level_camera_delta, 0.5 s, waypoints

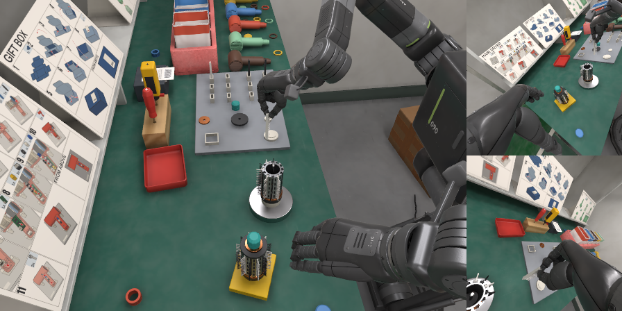R 70 603 692, -7 100 5, -79 -9 60, 0, tips 15 40 124, 16 53 125, 6 46 63, -10 42 56, -22 42 50. L 144 507 250, 8 98 16, 89 0 -45, 96, tips 15 12 123, 21 -106 124, 4 -106 125, -13 -107 122, -28 -104 102. Base. Camera 840, -3 74 67, 100 3 0

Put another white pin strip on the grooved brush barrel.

R524486411500513499500t502511496i502489496m500499501r500500501l500500500 L500500500 B500500500
